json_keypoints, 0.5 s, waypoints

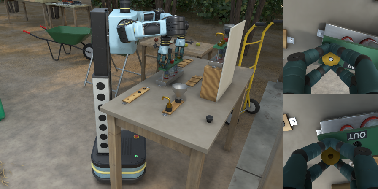R 306 -62 978, 0 0 -100, 68 74 0, 0, tips 19 -3 129, 19 3 129, -19 7 131, -19 -4 129. L 442 135 978, 0 0 -100, -34 -94 0, 0, tips 20 4 129, 19 -6 129, -19 -6 130, -19 6 131. Base. Camera 117 -1476 1481, 3 89 -46, 100 -2 3
{"right": {"points": [305.4, -62.6, 1098.1, 299.2, -69.7, 978.0, 312.7, -55.0, 978.1], "thumb": [19.1, -3.0, 129.3], "index": [18.6, 2.8, 128.9], "middle": [-18.6, 6.9, 131.2], "ring": [-18.6, -3.8, 129.2]}, "left": {"points": [441.9, 134.9, 1097.9, 438.1, 126.1, 977.9, 445.0, 144.8, 978.0], "thumb": [19.6, 3.8, 128.6], "index": [18.6, -6.3, 129.4], "middle": [-18.6, -5.9, 130.1], "ring": [-18.6, 5.9, 131.1]}, "base": [0.0, 0.0, 0.000]}

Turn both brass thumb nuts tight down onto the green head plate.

{"right": {"points": [308.5, -63.4, 1098.0, 299.1, -60.4, 978.0, 318.0, -66.8, 978.0], "thumb": [18.2, 2.8, 126.2], "index": [18.6, -8.2, 123.1], "middle": [-18.6, -8.4, 123.4], "ring": [-18.6, 7.3, 123.6]}, "left": {"points": [442.7, 135.2, 1098.4, 432.7, 135.6, 978.4, 452.7, 135.8, 978.4], "thumb": [18.9, -1.7, 125.9], "index": [18.6, 5.0, 123.9], "middle": [-18.6, 7.7, 123.1], "ring": [-18.6, -11.0, 122.5]}, "base": [0.2, 0.0, 0.000]}
